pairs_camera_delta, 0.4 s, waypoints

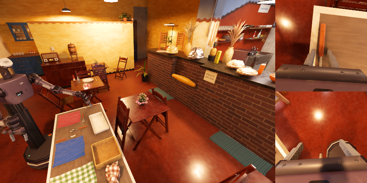R -1116 458 1125, 1 96 29, -100 2 -2, 110. L -697 212 1789, 31 74 60, 48 43 -77, 36. Base. Camera 1065, -1 -87 -49

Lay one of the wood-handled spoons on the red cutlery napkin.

R: position x=+0 y=+0 z=+0 rotation rx=+0.0 ry=+0.0 rz=+0.1 | L: position x=+0 y=+1 z=+0 rotation rx=-0.1 ry=+0.1 rz=+0.1 grip=-12 | base forward=+0 left=+0 turn_left=+0.0
